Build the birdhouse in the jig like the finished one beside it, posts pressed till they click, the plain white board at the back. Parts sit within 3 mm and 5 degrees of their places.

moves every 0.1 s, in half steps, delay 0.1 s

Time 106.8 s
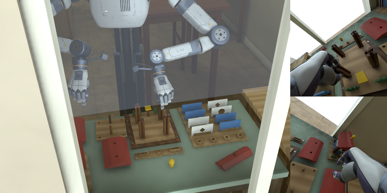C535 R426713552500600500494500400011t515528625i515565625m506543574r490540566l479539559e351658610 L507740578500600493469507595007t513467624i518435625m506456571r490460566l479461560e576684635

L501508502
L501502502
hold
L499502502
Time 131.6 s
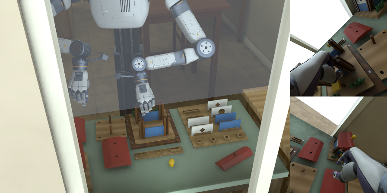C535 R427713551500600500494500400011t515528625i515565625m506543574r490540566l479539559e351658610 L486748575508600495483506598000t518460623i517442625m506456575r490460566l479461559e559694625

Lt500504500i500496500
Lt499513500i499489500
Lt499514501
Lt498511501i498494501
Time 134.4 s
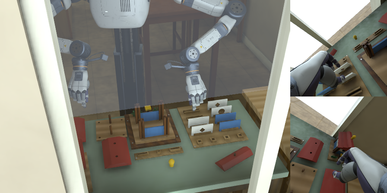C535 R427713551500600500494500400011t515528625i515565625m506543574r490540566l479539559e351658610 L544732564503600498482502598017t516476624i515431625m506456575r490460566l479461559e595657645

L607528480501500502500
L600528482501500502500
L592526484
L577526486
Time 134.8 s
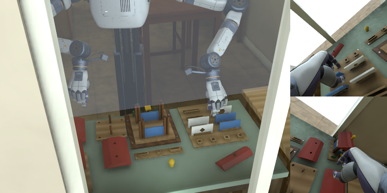C535 R427713551500600500494500400011t515528625i515565625m506543574r490540566l479539559e351658610 L565738561501600500482501598017t516476624i515431625m506456575r490460566l479461559e598651649

L561524490499498502500
L543524493
L528524495
L513518497
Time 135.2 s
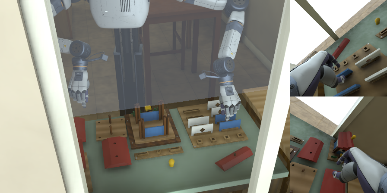C535 R427713551500600500494500400011t515528625i515565625m506543574r490540566l479539559e351658610 L578743558499600500482500598017t516476624i515431625m506456575r490460566l479461559e598651649

hold
L500502500
hold
hold
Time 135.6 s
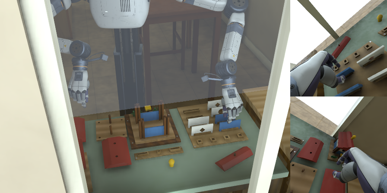C535 R427713551500600500494500400011t515528625i515565625m506543574r490540566l479539559e351658610 L579745558500600500482500598017t516476624i515431625m506456575r490460566l479461559e598652648

L498512499t500495500i500504500
L498524499
L500528500i500504500
L501522498t499496500i500504500
L500516500t500499500i500502500m500500499
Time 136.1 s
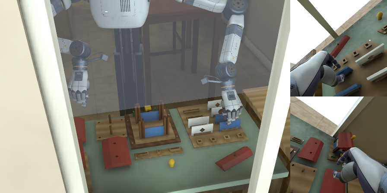C535 R427713551500600500494500400011t515528625i515565625m506543574r490540566l479539559e351658610 L579749558500600500482500598011t516471624i515435625m506456575r490460566l479461559e597654648

L500510500t500495499i500506499m500500498r500500498l500500499
Lt500499500i500502500m500501500r500500499l501500500
L500502500t500495499i500505499m500501499r500500498l500500499
Lt499500500i500501500m500500501r500500501l500500501
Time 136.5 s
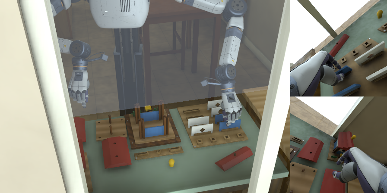C535 R427713551500600500494500400011t515528625i515565625m506543574r490540566l479539559e351658610 L579751558500600500482500598005t515467624i516439625m507456573r490460565l479461559e596656647

Lt500495499i501505499m500500499r500500499l500500499
Lt500502501i500498501m500500501r500500501l500500501
Lt502496500i502504499
Lt502496500i501504499
Lt502494499
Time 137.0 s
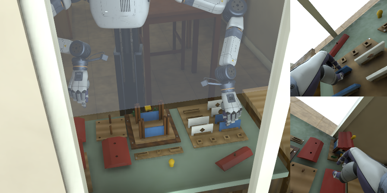C535 R427713551500600500494500400011t515528625i515565625m506543574r490540566l479539559e351658610 L579751558500600500482500598001t515466624i516441625m507457574r490460565l479461559e596656647

Lt501494499i501504499
Lt501493498
Lt502494498i501505498
hold
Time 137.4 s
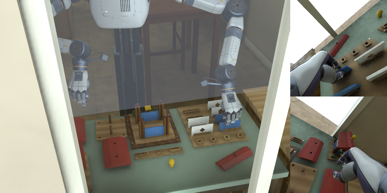C535 R427713551500600500494500400011t515528625i515565625m506543574r490540566l479539559e351658610 L579751558500600500482500598000t517462624i518444624m507457574r490460566l479461560e596656647

Lt503495499
Lt502495499
hold
hold
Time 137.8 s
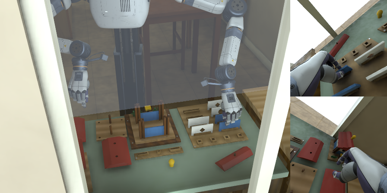C535 R427713551500600500494500400011t515528625i515565625m506543574r490540566l479539559e351658610 L579751558500600500482500598000t518461624i518444624m507457574r490460566l479461560e596656647

L500492500
L500482500502500499500
L500468500
L498460499500502500500
L494448500498512499500
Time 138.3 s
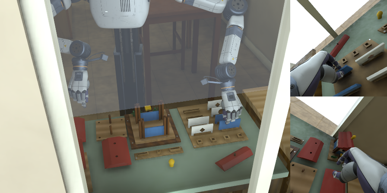C535 R427713551500600500494500400011t515528625i515565625m506543574r490540566l479539559e351658610 L579748558500600501482499598000t518462624i518444624m507457574r490460566l479461560e597654648

L485444502499524498500
L469446506499534496500
L454454508499538496500
L443462509499540498500
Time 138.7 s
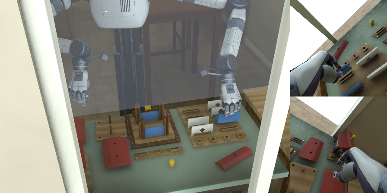C535 R427713551500600500494500400011t515528625i515565625m506543574r490540566l479539559e351658610 L577738559502600499495501600000t518462624i518444624m507457574r490460566l479461560e599647650

L439470510499542498500
L437476511497542495500
L433480510497542495500
L433480510497540495500
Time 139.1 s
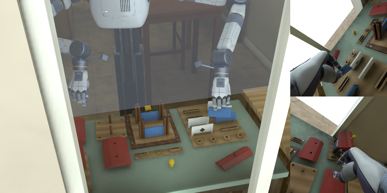C535 R427713551500600500494500400011t515528625i515565625m506543574r490540566l479539559e351658610 L565731560504600497523502597000t518462624i518444624m507457574r490460566l479461560e600644651

L433480510499540498500
L432480512499540498500
L435482511499542496500
L434482513497542495500
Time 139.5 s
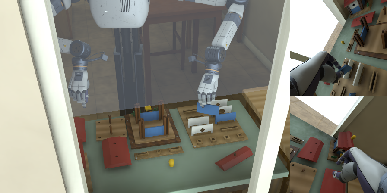C535 R427713551500600500494500400011t515528625i515565625m506543574r490540566l479539559e351658610 L552727562506600494548502588000t518462624i518444624m507457574r490460566l479461560e599644650

L435482511497542495500
L432482512499540496500
L435480511499540496500e492510475
L435480511499542496500
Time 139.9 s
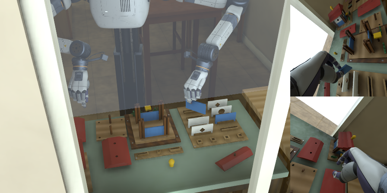C535 R427713551500600500494500400011t515528625i515565625m506543574r490540566l479539559e351658610 L539724564508599491571501571000t518462624i518444624m507457574r490460566l479461560e598647647

L435480511497542497500
L434482513499542498500
L435482511497540495500
L433482510497540495500
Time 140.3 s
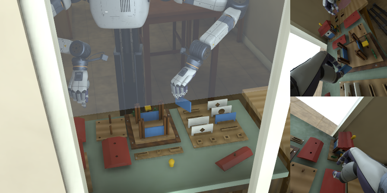C535 R427713551500600500494500400011t515528625i515565625m506543574r490540566l479539559e351658610 L526720567507599487588500548000t518462624i518444624m507457574r490460566l479461560e597649642

L433484510499540496500
L437490510499538498500
L445496510499534498500
L460506508499524498500
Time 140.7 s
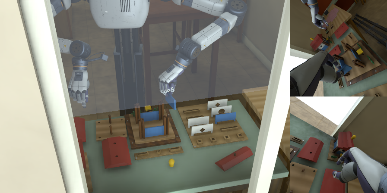C535 R427713551500600500494500400011t515528625i515565625m506543574r490540566l479539559e351658610 L514717568506598484597497523000t518462624i518444624m507457574r490460566l479461560e593654634

L476512504501514498500
L491512502
hold
hold
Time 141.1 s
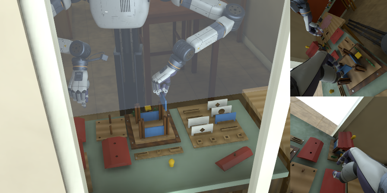C535 R427713551500600500494500400011t515528625i515565625m506543574r490540566l479539559e351658610 L508719569506598483599496511000t518462624i518444624m507457574r490460566l479461560e590657630

hold
hold
L501504498501502498500
L499510498501504496500
L499514498
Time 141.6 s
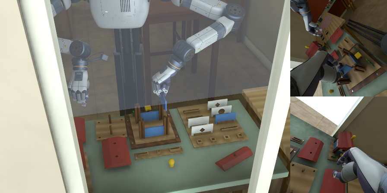C535 R427713551500600500494500400011t515528625i515565625m506543574r490540566l479539559e351658610 L508719569506598483599496511000t518462624i518444624m507457574r490460566l479461560e590657630

L501514498
L500512500
L500510500
L499508502502500501500
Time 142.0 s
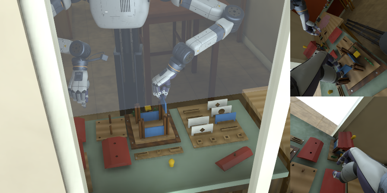C535 R427713551500600500494500400011t515528625i515565625m506543574r490540566l479539559e351658610 L508722569507598483599494510000t518462624i518444624m507457574r490460566l479461560e589659630

L499506504504500501500
L499504502506500502500
L501504498508500502500
L502504494510500501500
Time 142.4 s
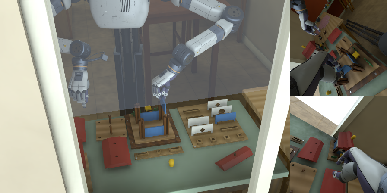C535 R427713551500600500494500400011t515528625i515565625m506543574r490540566l479539559e351658610 L508723570507599486599495510000t518462624i518444624m507457574r490460566l479461560e589659629

L500508494512502501500
L500510492512500501500
L502512494510500503500
L502512494
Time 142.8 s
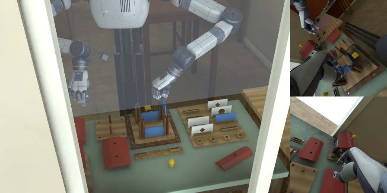C535 R427713551500600500494500400011t515528625i515565625m506543574r490540566l479539559e351658610 L508725569505600493599495509000t518462624i518444624m507457574r490460566l479461560e587661627

L501512498502500501500
hold
hold
hold
